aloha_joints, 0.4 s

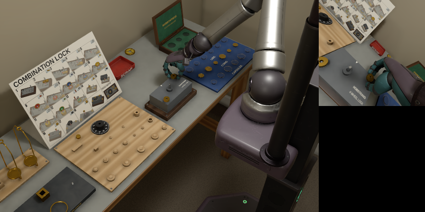R joints 61 57 42 112 42 -8 -96, 512 -143 87, 0 0 -100, 99 17 0, 27, tips 15 26 124, 24 67 125, 6 68 126, -10 40 66, -21 39 59. Torso joints 792. Base. Camera -231 985 1272, 41 -57 -71, -81 -59 0
[1.073, 0.991, 0.725, 1.950, 0.729, -0.133, -1.671, 0.28, 0.015, 0.026, 0.124, 0.024, 0.067, 0.125, 0.006, 0.068, 0.126, -0.010, 0.040, 0.066, -0.021, 0.039, 0.059, 0.792, 0.000, 0.000, 0.000]

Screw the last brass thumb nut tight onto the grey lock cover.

[1.069, 0.994, 0.725, 1.947, 0.730, -0.135, -1.670, 0.25, 0.015, 0.028, 0.124, 0.024, 0.065, 0.125, 0.006, 0.065, 0.125, -0.010, 0.040, 0.066, -0.022, 0.039, 0.059, 0.792, 0.000, 0.000, 0.000]
